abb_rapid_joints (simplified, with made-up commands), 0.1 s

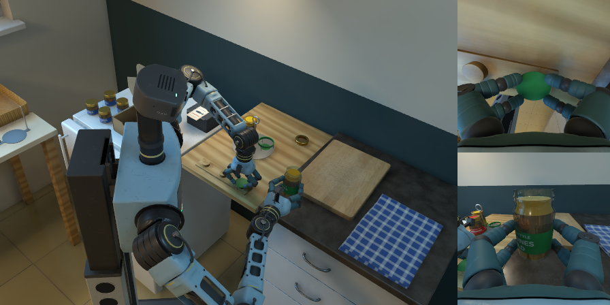R joints 44 30 -75 112 -29 -22 168, 482 120 163, 59 81 0, 81 -59 0, 49, tips 18 -32 130, 19 34 131, -19 34 131, -19 -32 131. L joints 102 78 -123 130 -102 73 21, 349 285 17, 0 0 -100, 84 -54 0, 28, tips 19 22 109, 19 -22 109, -19 -22 109, -19 22 109. Torso joints 705. Base. Camera 135 -880 1158, 10 76 -64, 99 -9 5
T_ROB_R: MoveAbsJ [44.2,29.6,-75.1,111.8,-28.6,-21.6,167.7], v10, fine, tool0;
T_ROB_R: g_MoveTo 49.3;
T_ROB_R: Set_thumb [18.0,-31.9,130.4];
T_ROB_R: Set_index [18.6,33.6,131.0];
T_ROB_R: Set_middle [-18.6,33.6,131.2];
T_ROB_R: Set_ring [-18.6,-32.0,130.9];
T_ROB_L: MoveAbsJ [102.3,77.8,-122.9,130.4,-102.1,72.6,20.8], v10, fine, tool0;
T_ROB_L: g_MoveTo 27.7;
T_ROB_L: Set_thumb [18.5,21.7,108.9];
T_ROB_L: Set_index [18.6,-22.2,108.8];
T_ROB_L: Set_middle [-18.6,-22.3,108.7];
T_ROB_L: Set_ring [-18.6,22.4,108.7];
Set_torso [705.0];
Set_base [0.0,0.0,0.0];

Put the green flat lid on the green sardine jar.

T_ROB_R: MoveAbsJ [44.2,29.7,-75.1,111.9,-28.6,-21.6,167.7], v10, fine, tool0;
T_ROB_R: g_MoveTo 34.3;
T_ROB_R: Set_thumb [18.0,8.2,112.3];
T_ROB_R: Set_index [18.6,-23.9,94.2];
T_ROB_R: Set_middle [-18.6,-24.0,94.4];
T_ROB_R: Set_ring [-18.6,23.3,95.1];
T_ROB_L: MoveAbsJ [106.9,80.5,-118.5,132.8,-96.2,79.4,20.6], v200, fine, tool0;
T_ROB_L: g_MoveTo 12.7;
T_ROB_L: Set_thumb [18.5,17.9,107.2];
T_ROB_L: Set_index [18.6,-17.5,106.2];
T_ROB_L: Set_middle [-18.6,-17.4,106.2];
T_ROB_L: Set_ring [-18.6,18.0,106.4];
